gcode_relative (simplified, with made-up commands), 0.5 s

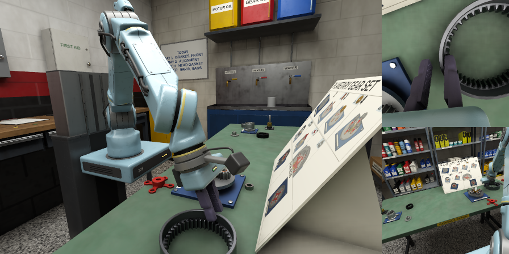R 595 -337 38, 36 -3 -93, -11 -99 -1, 18. Camera 698 -627 256, -42 88 -20, 90 42 -3

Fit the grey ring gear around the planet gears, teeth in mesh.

G91 G1 X-0.1 Y0.0 Z-1.1 A0.0 B0.0 C0.0 S1.0
